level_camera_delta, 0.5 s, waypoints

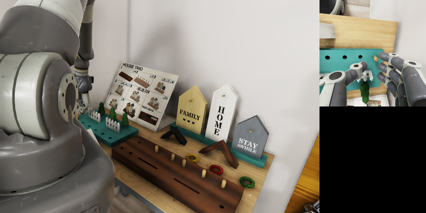R -359 398 892, -16 98 11, -78 -19 60, 26, tips 0 -26 176, 30 23 178, 0 23 178, -30 23 178. Base. Camera 492, 3 38 93, 100 -8 0

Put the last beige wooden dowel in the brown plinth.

R484508510501500500501t500500500i500500500m500500500r500500500 B500500500
